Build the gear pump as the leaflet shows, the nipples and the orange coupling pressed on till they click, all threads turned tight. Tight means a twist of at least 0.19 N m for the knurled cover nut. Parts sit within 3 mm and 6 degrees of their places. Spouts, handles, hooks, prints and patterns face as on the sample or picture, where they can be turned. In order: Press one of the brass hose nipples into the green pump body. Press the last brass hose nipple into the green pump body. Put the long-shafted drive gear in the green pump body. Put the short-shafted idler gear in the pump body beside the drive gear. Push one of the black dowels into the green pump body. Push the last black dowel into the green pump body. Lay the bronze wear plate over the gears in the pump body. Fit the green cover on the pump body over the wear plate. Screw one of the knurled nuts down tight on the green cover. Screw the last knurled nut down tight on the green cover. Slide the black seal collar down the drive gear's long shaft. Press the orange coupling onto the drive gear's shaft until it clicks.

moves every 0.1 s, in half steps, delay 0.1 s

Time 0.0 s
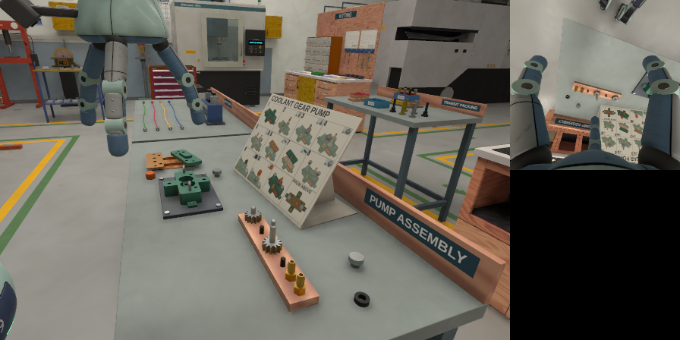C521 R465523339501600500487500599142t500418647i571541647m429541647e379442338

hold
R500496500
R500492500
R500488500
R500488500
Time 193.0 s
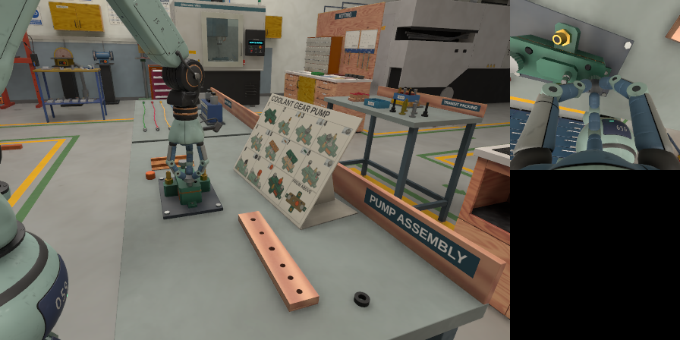C521 R458579432500600500500500400016t500486645i516507645m485507645e422453384

R502504499500570500500
hold
hold
R502504499498500499500
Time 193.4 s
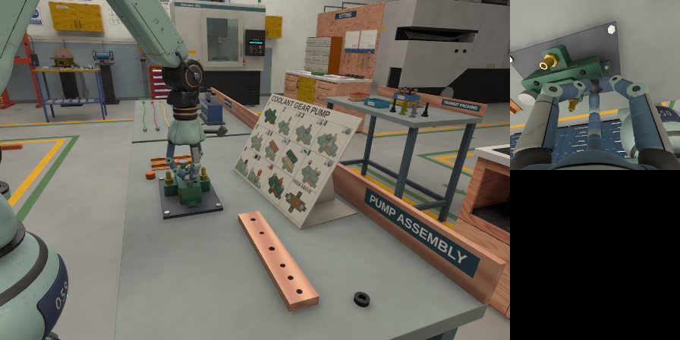C521 R458579432500600501459501409016t500486645i515507645m485507645e422453384

hold
hold
R502498499500494500500i486494493m513494493
R502492499500482500500t500504498i491497495m509496495
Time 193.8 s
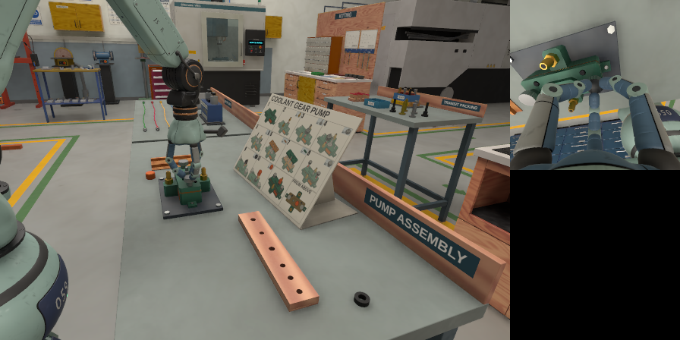C521 R458579432500600500459500409016t500486645i515507645m485507645e422453384

R502490499501444498500t500496500i499502499m501501499
R502492501501402498500t500491502i506505502m495505501
R502494501500382500500t500489502i508505502m494506501
R502500501500380500500t500493502m493505502
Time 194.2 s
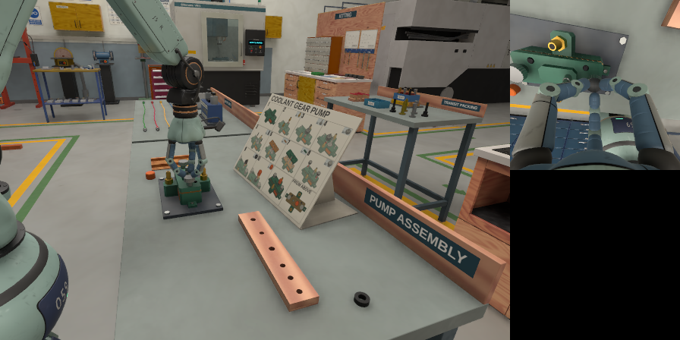C521 R459578432500600500520500402026t500479646i518510646m482510646e421453383

R500502500500382500500i504502501m497502501
R500500500500382500500
R500500500500382500500
R500500500502380501500
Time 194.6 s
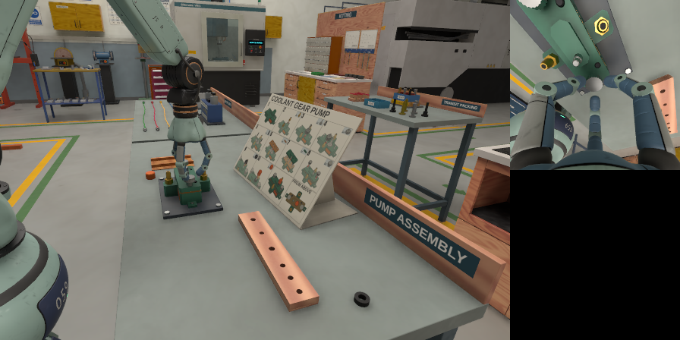C521 R459578432500600500589500453033t500476647i521512647m479512647e421453383

R500500500499380502500
R500500500500380500500
R500502500500382500500
R500500500500380500500
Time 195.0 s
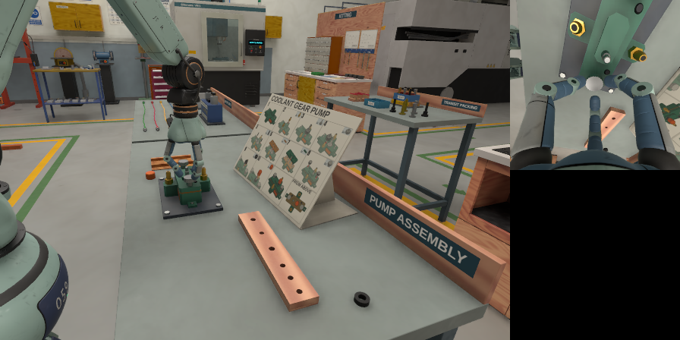C521 R459578432500600500591500541033t500476647i521512647m479512647e421453383

R500500500500382500500
R500500500500380500500
R500500500500378500500
R500500500499380502500
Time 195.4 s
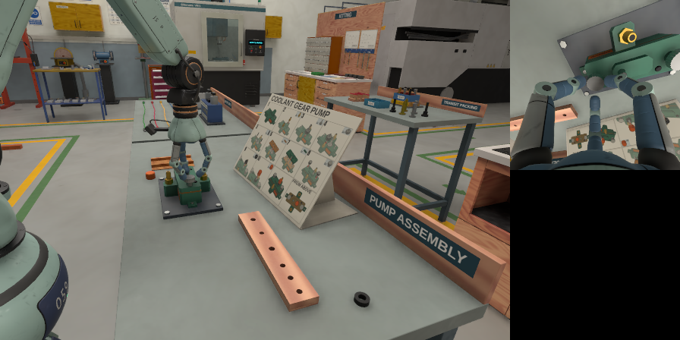C521 R459578432500600500525500597033t500476647i521512647m479512647e421453383

R500500500499382502500
R500500500500382500500
R500500500502378501500
R500500500502382501500
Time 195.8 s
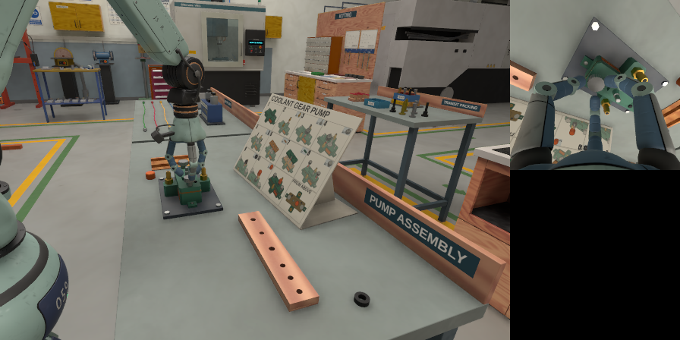C521 R459578432500600500441500581033t500476647i521512647m479512647e421453383

R500500500500380500500
R500500500500380500500
R500502500500382500500
R500502500500380500500
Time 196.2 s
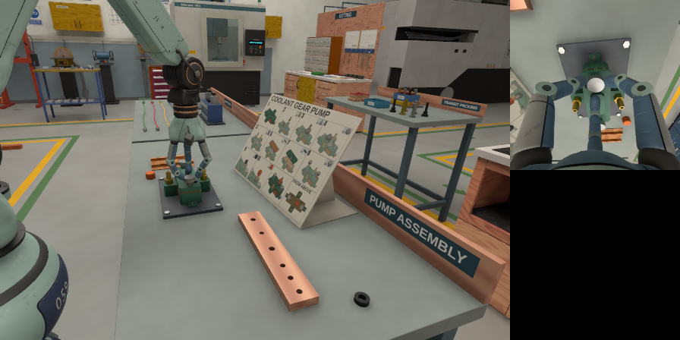C521 R459578432500600500400500504033t500476647i521512647m479512647e421453384

R500504500502380501500
R500508500502390501500
R500506500500432500500
R500502500500476500500
